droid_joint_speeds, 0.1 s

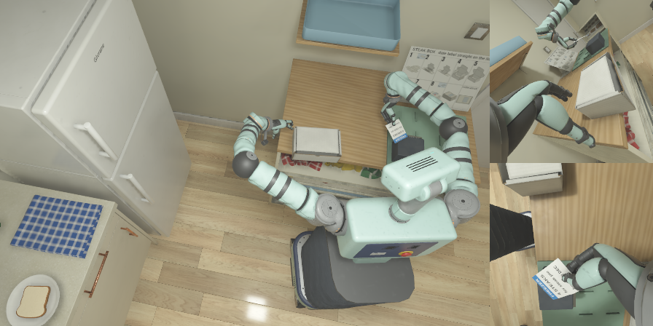R joints 94 37 -78 57 158 -144 69, 500 -174 1056, -77 -40 -50, 45 24 -86, 0, tips 13 35 103, 18 42 104, 3 41 105. L joints 106 86 -124 93 -18 51 71, 491 316 1025, 9 -24 -97, -37 89 -26, 80, tips 13 7 104, 18 -85 105, 3 -86 105. Torso joints 278. Base. Camera -258 495 2250, 44 0 -90, -3 -100 -1

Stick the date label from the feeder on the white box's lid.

[0.03, -0.27, 0.13, 0.14, -0.20, -0.02, -0.30, 1.00, 0.000, 0.000, 0.000, 0.000, 0.000, 0.000, 0.000, 0.000, 0.000, 0.00, 0.00, 0.00, 0.00, 0.00, 0.00, 0.00, 0.01, 0.000, 0.000, 0.000, 0.000, 0.000, 0.000, 0.000, 0.000, 0.000, 0.000, 0.000, 0.000, 0.00]
